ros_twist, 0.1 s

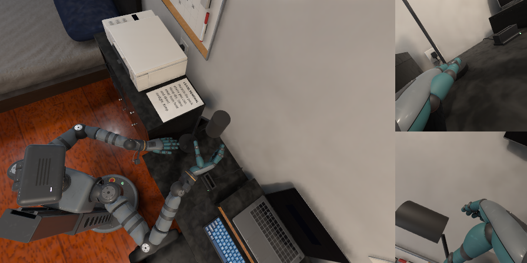R 335 -542 1173, 95 14 27, 16 -99 -3, 96, tips 15 -12 123, 21 106 124, 4 106 125, -13 107 122, -27 101 104. L 358 -343 790, 3 -47 -88, -47 78 -43, 29, tips 56 -104 74, 26 -141 100, 5 -154 102, -18 -145 97, -40 -123 85. Camera 58 -424 1882, 41 -7 -91, 22 -96 18

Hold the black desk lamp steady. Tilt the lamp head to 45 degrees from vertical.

right_twist: {linear: {x: -0.032, y: -0.038, z: 0.171}, angular: {x: -0.01, y: -0.48, z: 0.12}}
right_gripper: {position: 0.096}
right_thumb: {thumb_x: 0.000, thumb_y: 0.000, thumb_z: 0.000}
right_index: {index_x: 0.000, index_y: 0.000, index_z: 0.000}
right_middle: {middle_x: 0.000, middle_y: 0.000, middle_z: 0.000}
right_ring: {ring_x: 0.000, ring_y: 0.000, ring_z: 0.000}
right_little: {little_x: 0.000, little_y: 0.000, little_z: 0.000}
left_twist: {linear: {x: 0.000, y: 0.000, z: 0.000}, angular: {x: 0.00, y: 0.00, z: 0.00}}
left_gripper: {position: 0.029}
left_thumb: {thumb_x: 0.000, thumb_y: 0.000, thumb_z: 0.000}
left_index: {index_x: 0.000, index_y: 0.000, index_z: 0.000}
left_middle: {middle_x: 0.000, middle_y: 0.000, middle_z: 0.000}
left_ring: {ring_x: 0.000, ring_y: 0.000, ring_z: 0.000}
left_little: {little_x: 0.000, little_y: 0.000, little_z: 0.000}
